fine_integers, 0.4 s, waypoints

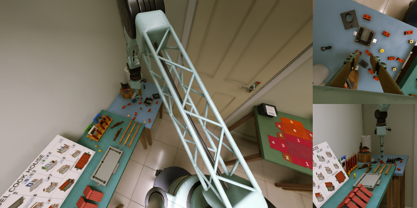R 629 632 101, 0 -1 -100, -98 -21 0, 46. Camera 47 235 944, 53 20 -82, 35 -94 0
62900,63181,10081,24437,-19683,58,4571

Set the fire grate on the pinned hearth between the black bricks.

61511,65681,10036,16847,-26482,-15,4573
